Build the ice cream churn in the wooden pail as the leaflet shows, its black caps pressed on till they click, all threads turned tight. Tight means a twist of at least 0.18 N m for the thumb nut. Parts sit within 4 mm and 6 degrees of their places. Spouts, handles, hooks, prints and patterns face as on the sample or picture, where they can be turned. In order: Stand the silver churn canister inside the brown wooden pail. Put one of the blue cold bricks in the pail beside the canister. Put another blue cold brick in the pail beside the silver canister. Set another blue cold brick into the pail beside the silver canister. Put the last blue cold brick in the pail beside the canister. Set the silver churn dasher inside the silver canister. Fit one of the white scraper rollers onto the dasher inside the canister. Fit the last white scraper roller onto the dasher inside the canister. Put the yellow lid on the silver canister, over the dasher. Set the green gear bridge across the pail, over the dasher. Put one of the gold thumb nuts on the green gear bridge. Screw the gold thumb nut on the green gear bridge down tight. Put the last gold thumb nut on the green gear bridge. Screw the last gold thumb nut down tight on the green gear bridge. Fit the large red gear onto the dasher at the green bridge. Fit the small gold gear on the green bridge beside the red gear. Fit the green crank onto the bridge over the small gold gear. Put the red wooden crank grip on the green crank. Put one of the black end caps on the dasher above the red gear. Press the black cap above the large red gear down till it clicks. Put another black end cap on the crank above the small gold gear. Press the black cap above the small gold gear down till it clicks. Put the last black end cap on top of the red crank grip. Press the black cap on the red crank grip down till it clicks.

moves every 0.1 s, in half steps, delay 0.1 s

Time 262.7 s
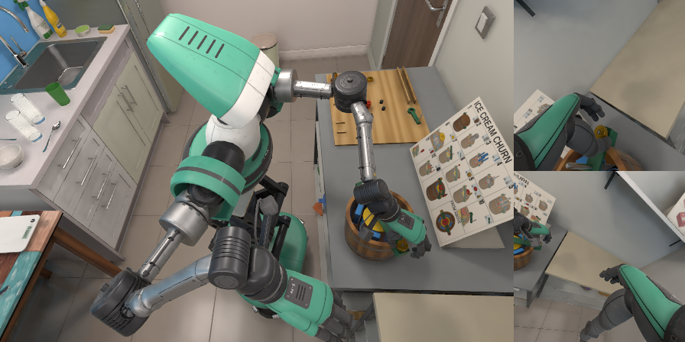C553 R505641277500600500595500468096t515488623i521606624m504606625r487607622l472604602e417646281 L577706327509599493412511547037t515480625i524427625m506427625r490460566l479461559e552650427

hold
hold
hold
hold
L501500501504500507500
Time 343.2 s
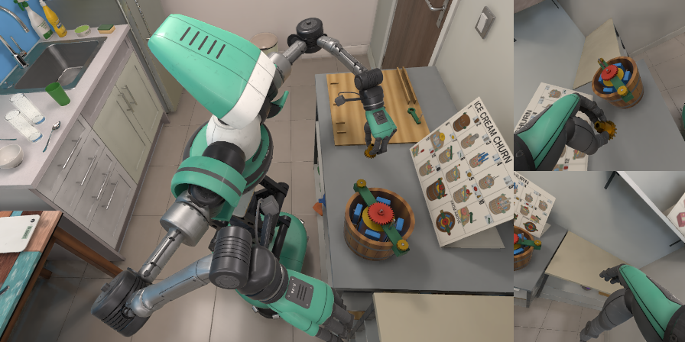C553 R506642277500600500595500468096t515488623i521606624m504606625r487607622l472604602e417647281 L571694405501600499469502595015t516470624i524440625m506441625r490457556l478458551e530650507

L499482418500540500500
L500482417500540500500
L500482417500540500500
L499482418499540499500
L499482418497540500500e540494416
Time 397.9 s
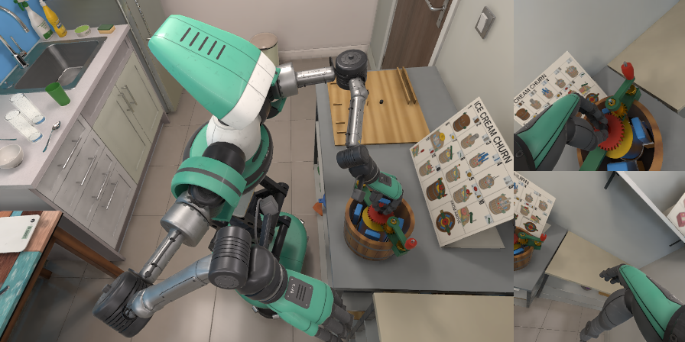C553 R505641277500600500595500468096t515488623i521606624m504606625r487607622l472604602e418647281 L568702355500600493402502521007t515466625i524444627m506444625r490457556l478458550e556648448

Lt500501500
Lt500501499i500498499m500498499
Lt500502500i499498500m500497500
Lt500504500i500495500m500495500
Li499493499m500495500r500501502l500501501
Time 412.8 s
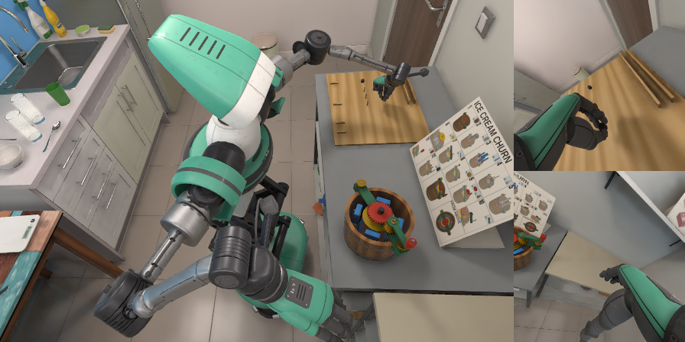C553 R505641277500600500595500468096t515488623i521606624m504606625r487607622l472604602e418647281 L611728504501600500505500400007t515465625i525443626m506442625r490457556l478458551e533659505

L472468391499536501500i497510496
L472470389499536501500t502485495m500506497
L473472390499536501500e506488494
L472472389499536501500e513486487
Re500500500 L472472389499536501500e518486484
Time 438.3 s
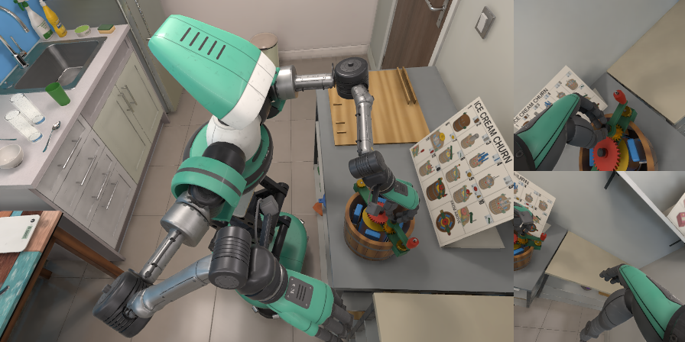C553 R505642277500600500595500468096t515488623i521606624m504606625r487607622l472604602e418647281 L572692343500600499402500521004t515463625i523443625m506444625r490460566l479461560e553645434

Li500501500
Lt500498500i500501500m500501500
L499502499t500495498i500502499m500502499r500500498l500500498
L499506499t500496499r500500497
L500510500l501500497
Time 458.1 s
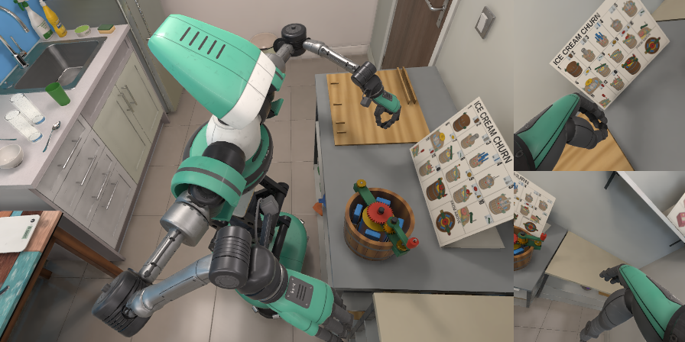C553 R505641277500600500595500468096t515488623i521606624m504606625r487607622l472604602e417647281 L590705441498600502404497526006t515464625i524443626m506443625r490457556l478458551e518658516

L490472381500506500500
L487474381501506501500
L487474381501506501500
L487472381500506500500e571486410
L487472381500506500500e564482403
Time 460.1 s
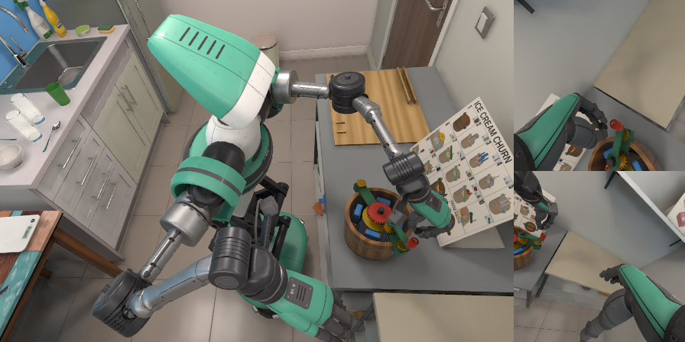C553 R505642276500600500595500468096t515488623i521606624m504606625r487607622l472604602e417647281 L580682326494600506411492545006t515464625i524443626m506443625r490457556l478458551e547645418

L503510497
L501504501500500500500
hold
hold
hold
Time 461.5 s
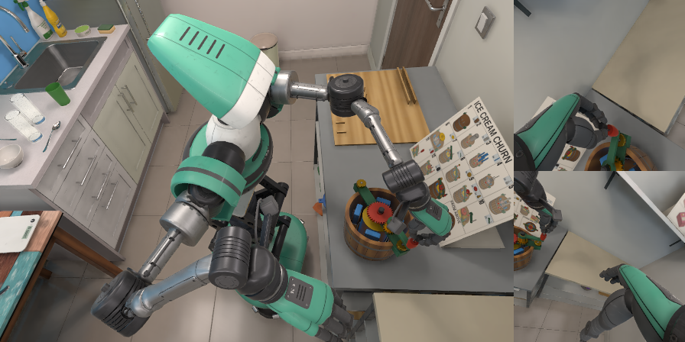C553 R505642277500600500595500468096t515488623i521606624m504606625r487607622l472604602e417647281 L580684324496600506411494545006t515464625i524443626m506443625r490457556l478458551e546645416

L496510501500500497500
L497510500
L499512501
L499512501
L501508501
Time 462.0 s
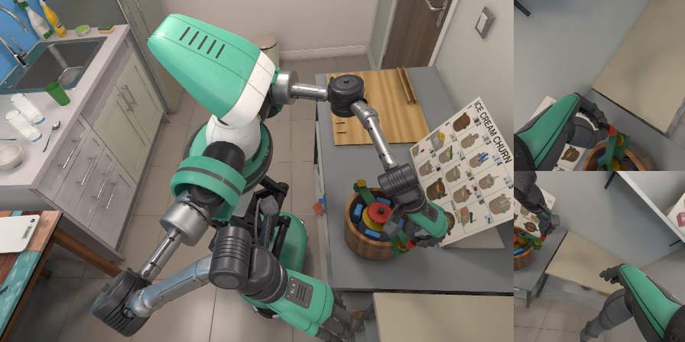C553 R505642277500600500595500468096t515488623i521606624m504606625r487607622l472604602e417647281 L579687324497600506411495545006t515464625i524443626m506443625r490457556l478458551e547646417

L501504501i497512495
hold
hold
Lt502487496i498510497m500505498
Lt501494498i499504498m500502499
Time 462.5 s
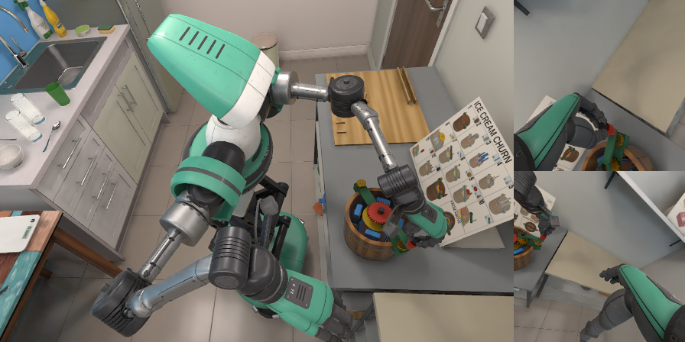C553 R505642277500600500595500468096t515488623i521606624m504606625r487607622l472604602e417647281 L579688324497600506411495545006t515464625i524443626m506443625r490457556l478458551e547647417

Lt500501500i500499500m500499500
Lt500501500
Lt500502500i500499500m500498500
Lt500502500i500498500m500497500
Lt500505500i499495500m500495500
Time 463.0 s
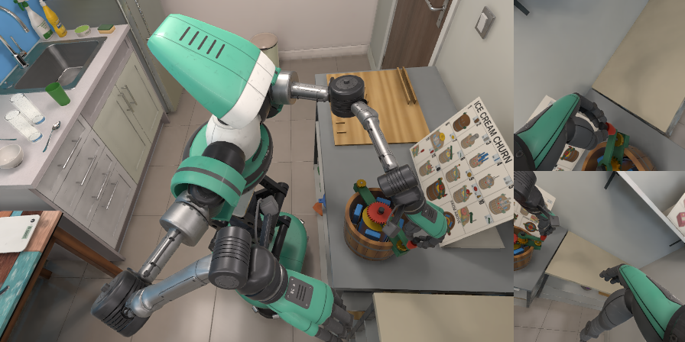C553 R505642277500600500595500468096t515488623i521606624m504606625r487607622l472604602e417647281 L579688324497600506411495545011t515466625i524441626m506441625r490457556l478458551e547647417

Li499495499m500494500r500501502l500500503
Lt500502499i500498499m501498500r500502506l501502505
Lr500501504l501503505
Lr501503504l501502505
Lt500499500r501502504l500500503
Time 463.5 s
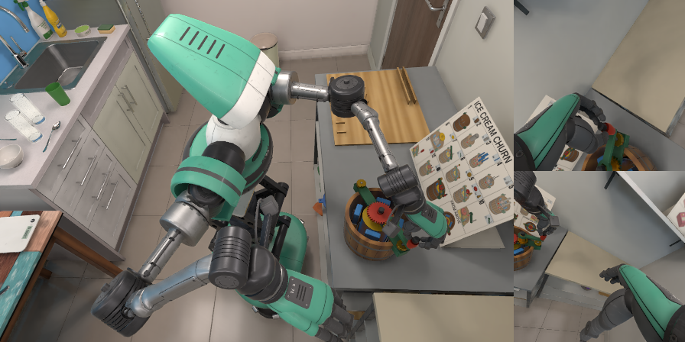C553 R505642277500600500595500468096t515488623i521606624m504606625r487607622l472604602e417647281 L579688324497600506411495545018t515470624i524437625m506437625r490459561l478461556e547647417

Ll500500502
L500492500r500500502l500500502
L499486499503500503500r499499502
L499482499
L501484499l501500500
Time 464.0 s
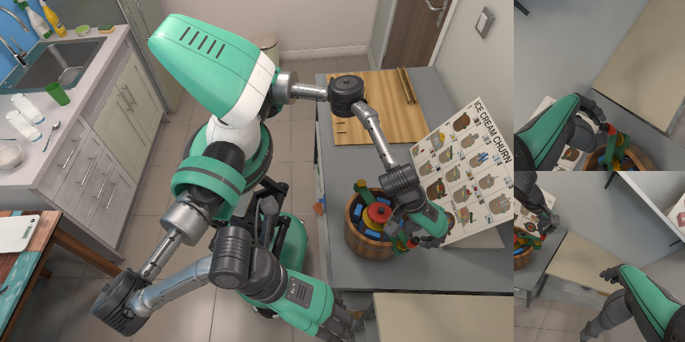C553 R505641277500600500595500468096t515488623i521606624m504606625r487607622l472604602e417647281 L579686324496600507411493545017t515469624i524437625m507437625r490460565l478461559e546646417

hold
L500496500
hold
Lt500496500i500504500m500504500
Lt500495500
Li500504500m500504500
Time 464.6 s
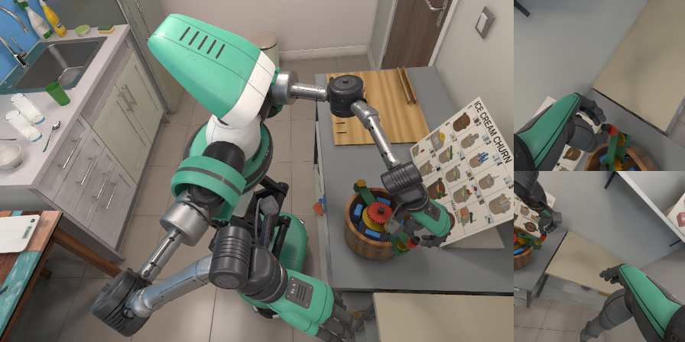C553 R505642277500600500595500468096t515488623i521606624m504606625r487607622l472604602e417647281 L580685324496600507411493545014t515467624i524439625m507439625r490460566l479461559e546646416

Lt500496500i500504500m500504500
Lt500499500i500501500m500501500
Lt501494498i499503499m500503499r500500499l500500499
Lt501500500i500501500m499500500r500500501l500501500
Lt501496499i500502500m500502500r501500500
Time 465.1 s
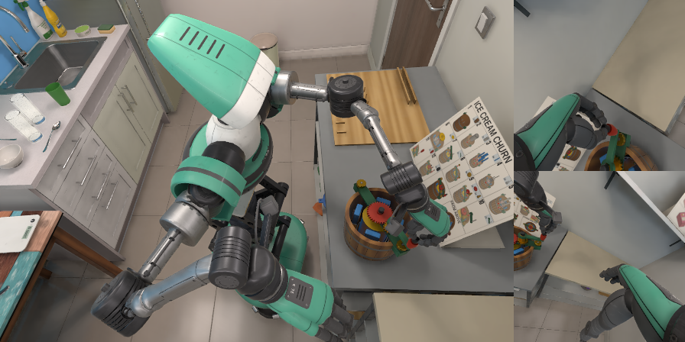C553 R505642277500600500595500468096t515488623i521606624m504606625r487607622l472604602e417647281 L580685324496600507411493545004t515462624i523443625m507443625r490460565l479461559e546646416

Lt500495499i500502500m500503499r500499498l500500498
Lt500494498i499503499r500500497l501500497
Lt500497499r500500497
Lr500500497l501499497
Lt500499500i500501500r500500497
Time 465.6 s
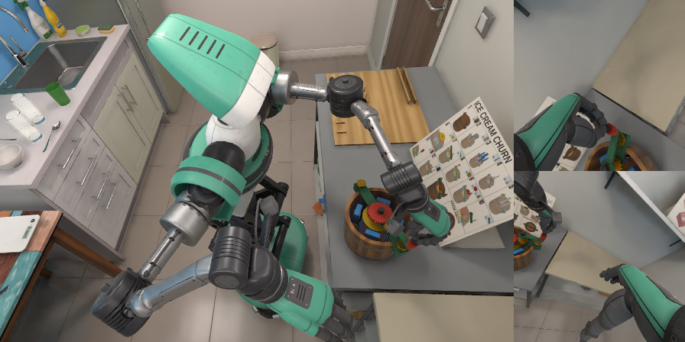C553 R505642277500600500595500468096t515488623i521606624m504606625r487607622l472604602e417647281 L580685324496600507411493545000t516457622i523446624m506446624r490460563l479461557e546646416

L500502500r500500497l500499498
L500508500501500501500t499505502i501498501m500499502r500500502l500500502
L500514500506500503500t500502501i500499500m500499501r500500505l500501505
L500518500507500504500t500498500i500501500m500501500r500499503l500500502
L501522499509500506500t500497499r500499498l500499498
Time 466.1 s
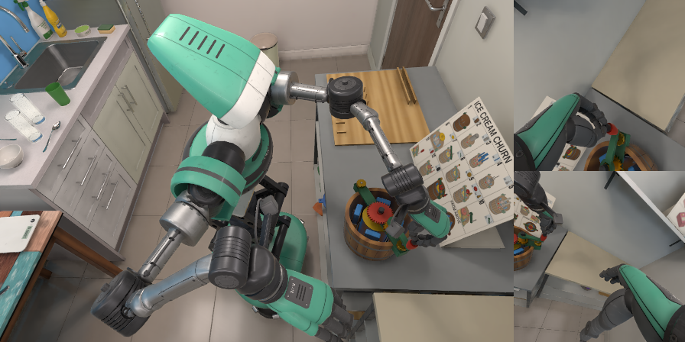C553 R505641277500600500595500468096t515488623i521606624m504606625r487607622l472604602e417647281 L580686324495599509411492545000t515458623i523444625m506445625r490460564l479461558e545646415

L501526499509500506500t500499499r500500497l501500497
L500528500510498507500m500501499r500500497l500500498
L500532503510498507500t500501500r499499498
L500536503507500507500t500499500l500499499
L500538506506500506500t500497500m500502500
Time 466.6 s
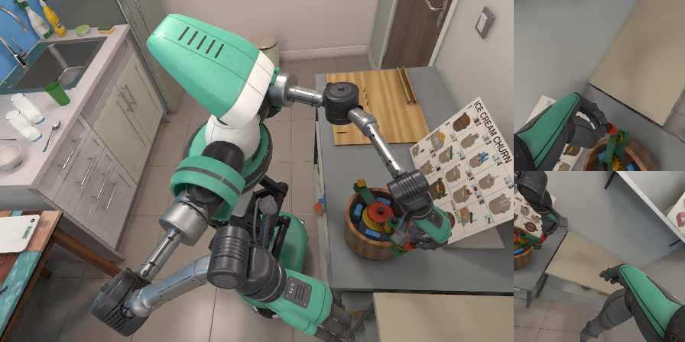C553 R505641277500600500595500468096t515488623i521606624m504606625r487607622l472604602e417646281 L580688323491599514411486544000t515458623i524445625m506445624r490459560l478460555e542647410

L500536506i499502499
hold
L500534506506500503500m500502499
hold
hold
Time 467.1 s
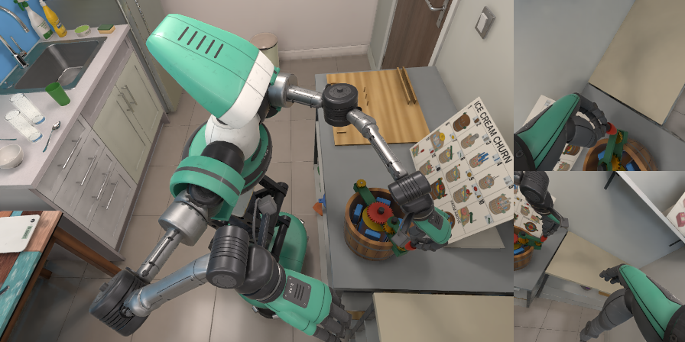C553 R505641277500600500595500468096t515488623i521606624m504606625r487607622l472604602e417646281 L580688323490598515411484544000t515457623i524444625m506445625r490458560l478459554e541647409

L499520507500500500500
L500506508496500496500
L501494507490498493500
L501484507491498492500i499503499m500502499e514484528
L500486506t500499500i500501500m500501500e507488515
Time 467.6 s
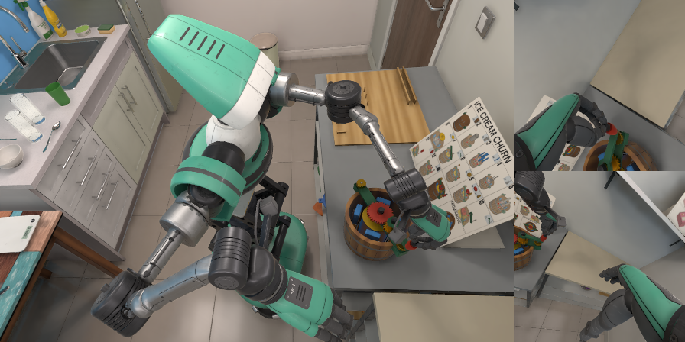C553 R505642277500600500595500468096t515488623i521606624m504606625r487607622l472604602e417647281 L580687324494599511411490544000t515457623i524444625m506445625r490458560l478459554e544647412

L500492503499500499500t500500499i500499500m500499500e503496506
Lt500501499i500498500m500498500e500500503
Lt500502500i500497500m500497500
Lt500503500i500496500m500496500
Lt500507501i500494500m500494500r500500501l500500501
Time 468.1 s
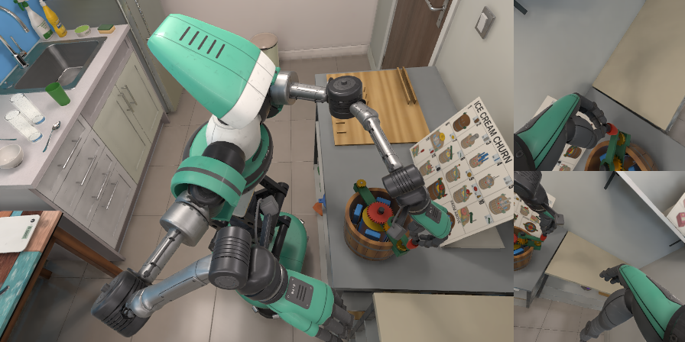C553 R506641277500600500595500468096t515488623i521606624m504606625r487607622l472604602e417646281 L580685324495599509410491544002t515459623i524441625m506442625r490458560l478459554e545645414

Lt500511501m500494500r500500502l500501502
Lt500510501r500500503l501502503
Lt500506501l501501503
Lr500500502
Lr500500502l500500502
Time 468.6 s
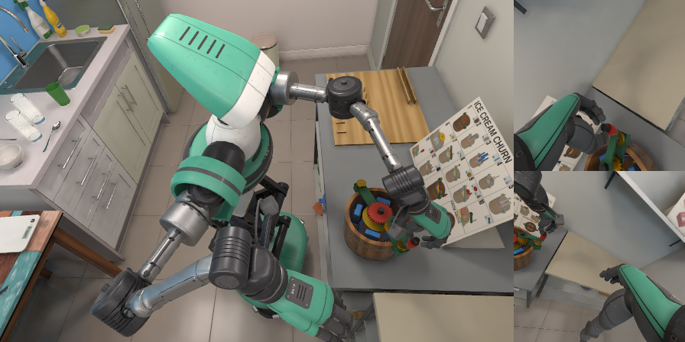C553 R505641277500600500595500468096t515488623i521606624m504606625r487607622l472604602e417646281 L580686324495599510410491544019t515470624i524436625m506436625r490458563l479461558e545645414

hold
L499506501
L499512501r500501501
L499514501
L501510501r500501501
hold
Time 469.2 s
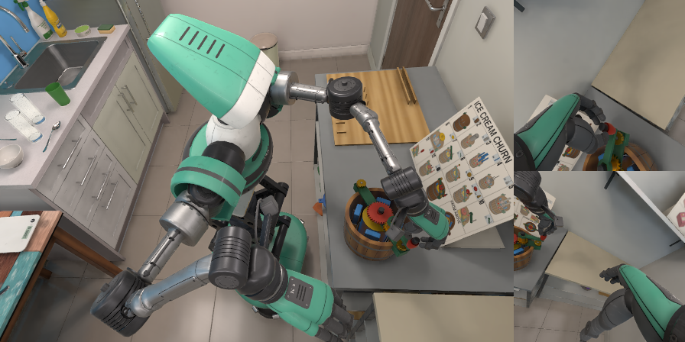C553 R505641277500600500595500468096t515488623i521606624m504606625r487607622l472604602e417646281 L579688324495599510410491544020t515471624i524436625m506436625r490459565l478461559e545646414

hold
hold
Lt500495500i500504500m500504500
hold
Lt500495500m500504500
Lt500495500i500504500m500504500
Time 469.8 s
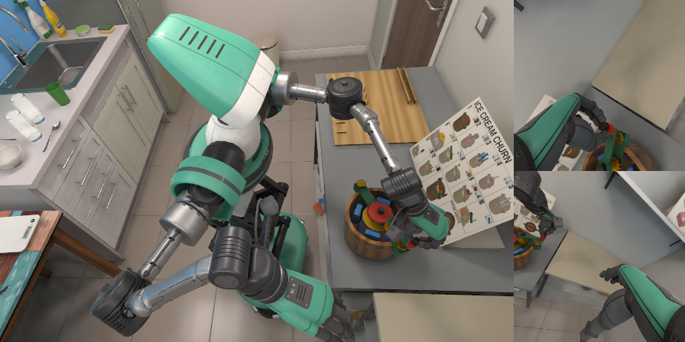C553 R505641277500600500595500468096t515488623i521606624m504606625r487607622l472604602e417646281 L580688324495599510410491544012t515467624i524439625m506439625r490460566l478461559e545646414

Lt500499500i500504500m500504500
Li500500501m500504500
Lt501492498i499502499m500502499
Lt502484495i499505498m500504498r500500497l501499498
hold
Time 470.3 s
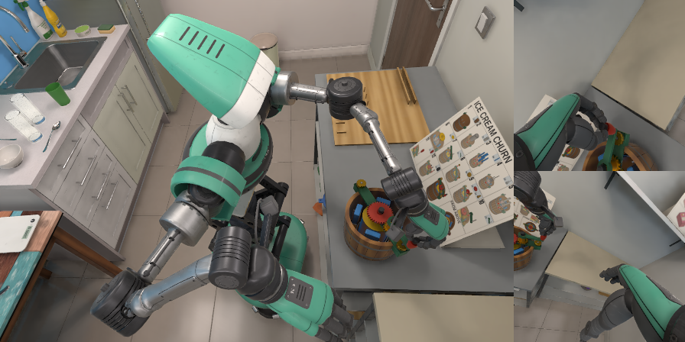C553 R505642277500600500595500468096t515488623i521606624m504606625r487607622l472604602e417646281 L580688324495599510410491544009t515465625i524441625m506442625r490460566l478461559e545646414

Lt501487496i499506498r500500497l501499497
Lt501487496i498507498m499506497r500500497
Ll500500498
Lr500500497l500500498
hold
Lt502486495r500499497l500499498
hold
L499498501499500499500t502485495i499507497r500499498l500499498
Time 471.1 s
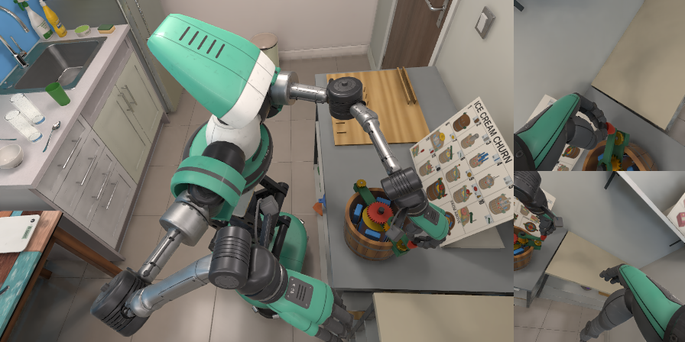C553 R505641277500600500595500468096t515488623i521606624m504606625r487607622l472604602e417646281 L580688324495599510410491544007t515464624i523441625m506442625r490460559l479460554e545646414

L497498503496502499500i499508497m500506497r500499498l500499498
L496494504493502496500
L496492507489504494500m500507497r500499499
L493490507486504495500t502484494r500499499
L493492507486504495500
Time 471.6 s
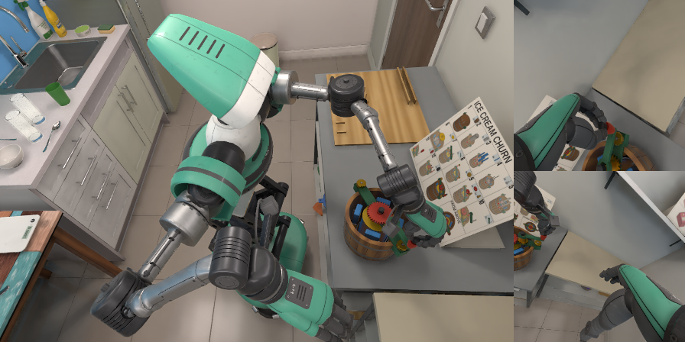C553 R505642277500600500595500468096t515488623i521606624m504606625r487607622l472604602e417646281 L579687325498600505411496545007t515463624i524441625m506442625r490458557l478458551e547646418

L494494506490502496500
L499496504i498509497
L499498501t502484494
Lt502483494m500508497
hold
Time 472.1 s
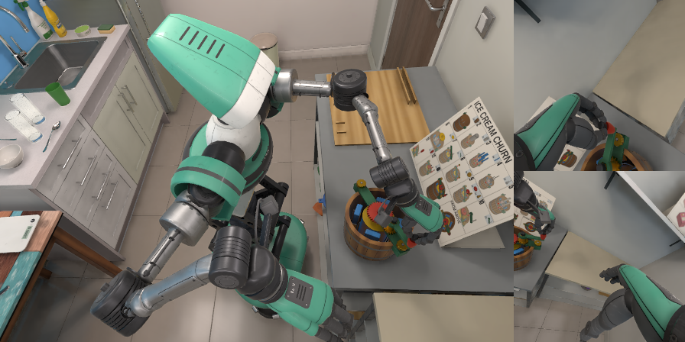C553 R505641277500600500595500468096t515488623i521606624m504606625r487607622l472604602e417646281 L578686326501600498412502547006t515463624i524441625m506442625r490457556l478458551e550647423

hold
hold
hold
L499500501500502500500
L499502501499504499500t501487495i499507497m499506497
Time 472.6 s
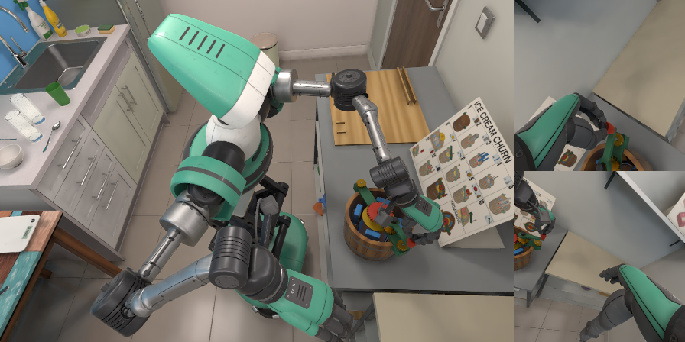C553 R505642277500600500595500468096t515488623i521606624m504606625r487607622l472604602e417646281 L578686326501600498412502547006t515463624i524441625m507442625r490457556l478458551e550647423

L499502501t500495499i500503499m500502499
Lt500501500i500499500m500499500
Lt500501500i500498500
Lt500501500i499498500m500498500
Lt500502500i500498500m500498500
Lt500506500i500494500m500494500r500501501l500501501
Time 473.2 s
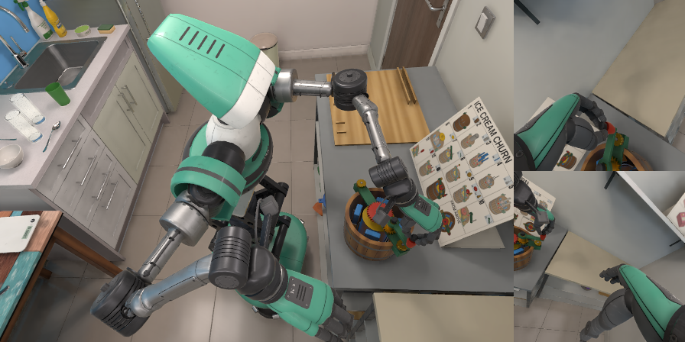C553 R505642277500600500595500468096t515488623i521606624m504606625r487607622l472604602e417646281 L578686326501600497413502549011t515465624i524439625m507440625r490457556l478458551e550647424

Lt500508500i500491500m500491500r500503503l500500503
Li500494500m500494500r500502506l501502505
Ll500501503
Li500501500r500500503l501502504
Lr500500502
